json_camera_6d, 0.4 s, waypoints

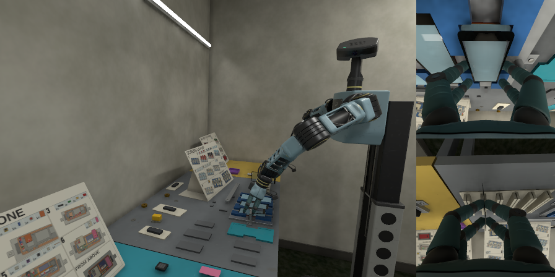R 434 246 1507, -56 79 26, -30 10 -95, 0, tips 19 -8 130, 19 5 129, -19 6 131, -19 -7 130. L 198 337 1080, -37 90 25, -31 14 -94, 52, tips 19 34 131, 19 -34 131, -19 -33 131, -19 33 131. Base. Camera 521, 2 -99 -15
{"right": {"position": [0.434, 0.246, 1.507], "rotation": [0.772, 0.608, -0.184, -0.304, 0.100, -0.947], "gripper": 0.000, "thumb": [0.019, -0.008, 0.130], "index": [0.019, 0.005, 0.129], "middle": [-0.019, 0.006, 0.131], "ring": [-0.019, -0.007, 0.130]}, "left": {"position": [0.198, 0.337, 1.080], "rotation": [0.876, 0.422, -0.232, -0.314, 0.136, -0.940], "gripper": 0.052, "thumb": [0.019, 0.034, 0.131], "index": [0.019, -0.034, 0.131], "middle": [-0.019, -0.033, 0.131], "ring": [-0.019, 0.033, 0.131]}, "base": [0.000, 0.000, 0.000]}

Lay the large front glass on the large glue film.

{"right": {"position": [0.435, 0.199, 1.500], "rotation": [0.772, 0.608, -0.185, -0.304, 0.099, -0.947], "gripper": 0.000, "thumb": [0.019, -0.002, 0.128], "index": [0.019, -0.004, 0.125], "middle": [-0.019, -0.006, 0.125], "ring": [-0.019, 0.004, 0.125]}, "left": {"position": [0.198, 0.337, 1.080], "rotation": [0.876, 0.422, -0.232, -0.314, 0.136, -0.939], "gripper": 0.059, "thumb": [0.019, 0.038, 0.131], "index": [0.019, -0.038, 0.131], "middle": [-0.019, -0.037, 0.131], "ring": [-0.019, 0.037, 0.131]}, "base": [0.000, 0.000, 0.000]}
